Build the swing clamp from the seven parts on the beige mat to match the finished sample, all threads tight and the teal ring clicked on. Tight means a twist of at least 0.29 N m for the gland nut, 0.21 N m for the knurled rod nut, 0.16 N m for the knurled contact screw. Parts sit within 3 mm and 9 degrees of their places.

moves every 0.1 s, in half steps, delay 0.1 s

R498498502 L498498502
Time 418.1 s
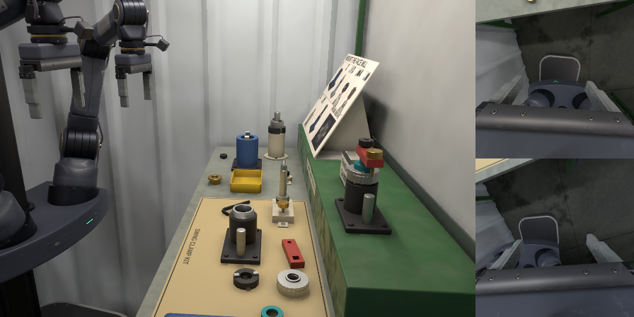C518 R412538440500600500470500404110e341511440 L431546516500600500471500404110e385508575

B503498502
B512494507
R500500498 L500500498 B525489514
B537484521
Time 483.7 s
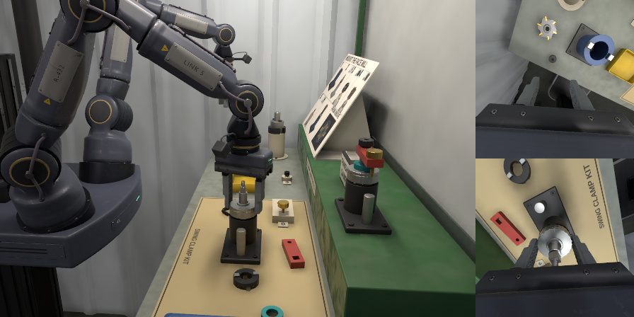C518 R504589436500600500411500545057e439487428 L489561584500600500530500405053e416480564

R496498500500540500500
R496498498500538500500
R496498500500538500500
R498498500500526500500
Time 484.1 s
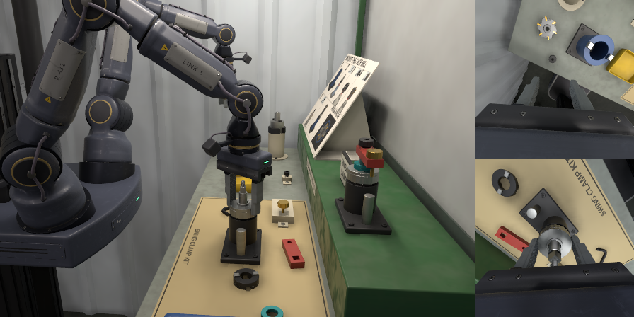C518 R504589436500600500426500567056e439486430 L489561584500600500530500405053e416480564

R496498500500514500500
hold
hold
R496498500500502500516
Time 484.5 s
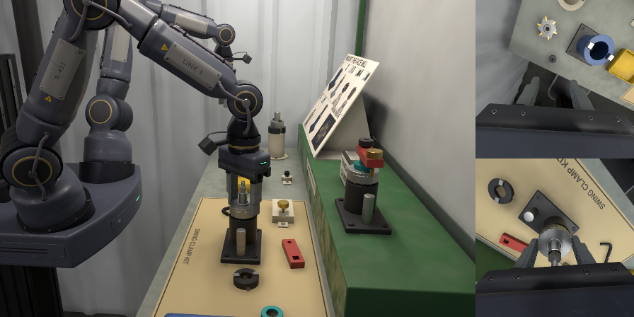C518 R504589436500600500434500575057e439486431 L489561584500600500530500405053e416480564

hold
hold
hold
hold
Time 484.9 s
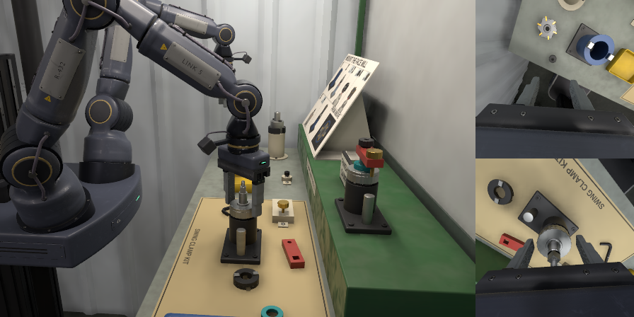C518 R504589437500600500434500575073e439486431 L489561584500600500530500405053e416480564

R498490498
R498476498
R498454500
R498438498
R501426492500494500500
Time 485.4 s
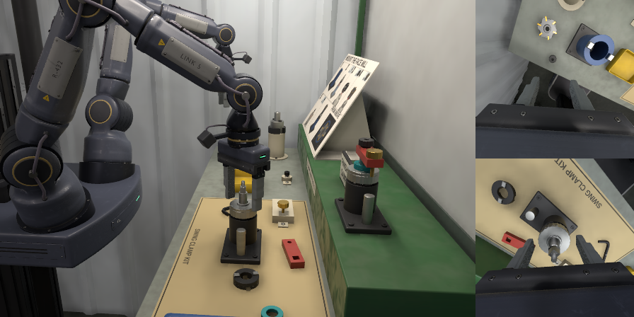C518 R504584437500600500434500575073e436485431 L489561584500600500530500405053e416480564

R502428486500486500497
R503446472500472500500
R505470458500456500500
R509500441500440500500
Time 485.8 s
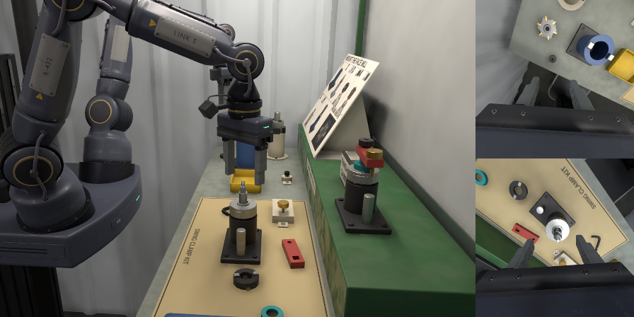C518 R504570434500600500427500568073e431483428 L489561584500600500530500405053e416480564

R510522431500428500497
R511534425500422500500
R513540423500418500500
R513540423500418500500
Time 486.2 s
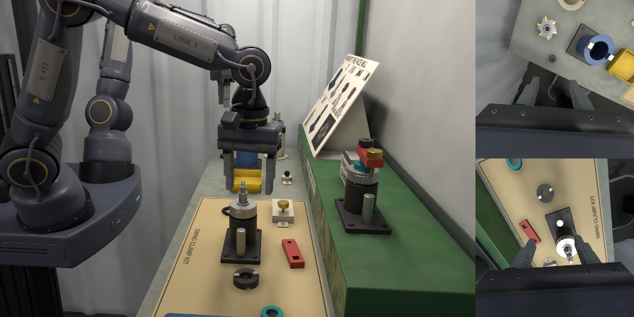C518 R507573420500600500403500524067e434485421 L489561584500600500530500405053e416480564

R513540423500418500496
R511538425500418498500
R511540423500418498500
R511540423500418500500
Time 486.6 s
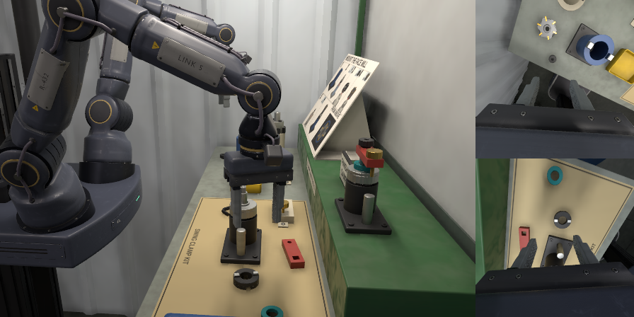C518 R510582404500600500406500465063e439491412 L489561584500600500530500405053e416480564

R513540423498416500497
R513540427500420498500
R510540433500428498500
R509538445498442500500
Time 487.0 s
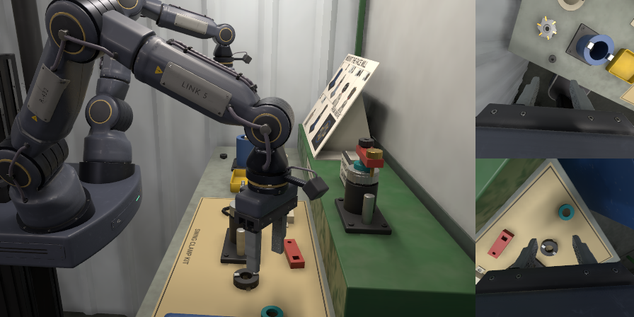C518 R513590389500600500437500422060e444498403 L489561584500600500530500405053e416480564

R507534459498454500500
R503524476500472500500
R500516486500486500500
R500506496500494498500
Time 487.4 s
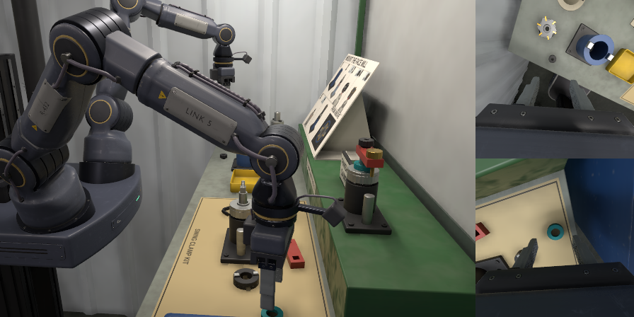C518 R515599378499600500474500403060e447505397 L489561584500600500530500405053e416480564

R498502500
hold
hold
R498504500
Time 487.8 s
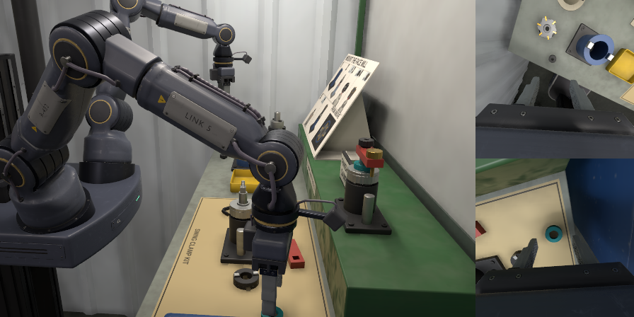C518 R515600377500600501477501403060e447505396 L489561584500600500530500405053e416480564

R498510502
R498520502
R498528502
R498532502
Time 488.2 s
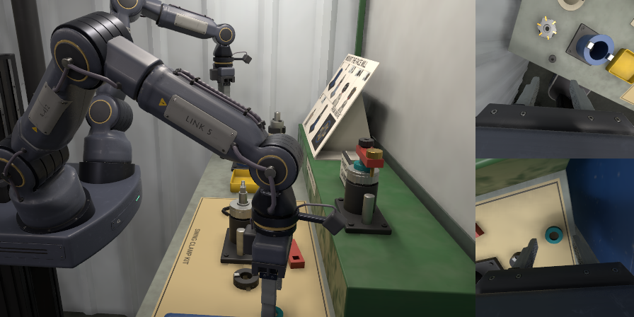C518 R515602378500600501476500403060e448506396 L489561584500600500530500405053e416480564

R498528502498500500500
R498520502
R498512502
hold
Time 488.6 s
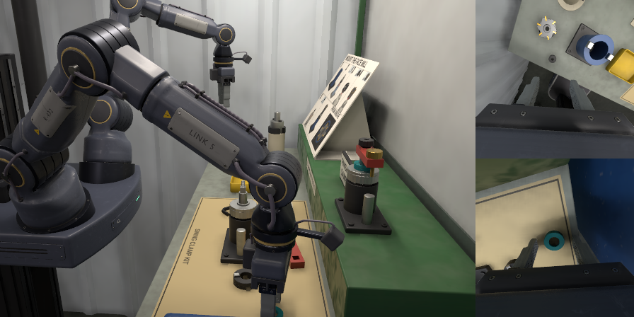C518 R515608378500600500476500403060e450508396 L489561584500600500530500405053e416480564

hold
hold
R500498500500500500460
R500498500500500500460
R498498502500500500460
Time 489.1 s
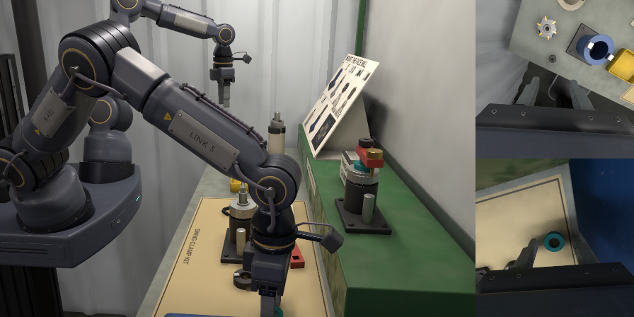C518 R515609378500600500476500403060e450509396 L489561584500600500530500405053e416480564

hold
hold
R498498500500500500460
R498498500500500500465
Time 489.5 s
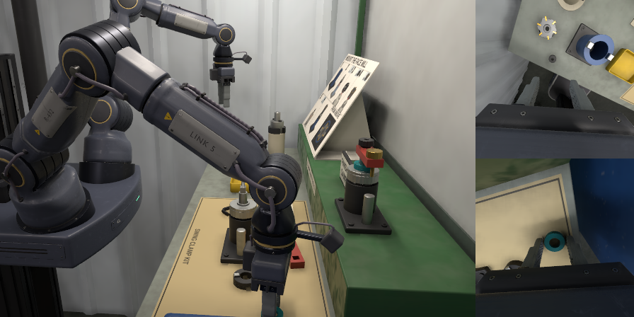C518 R515609378500600500476500403035e450509396 L489561584500600500530500405053e416480564

hold
R498494500
R498484500
R500468500
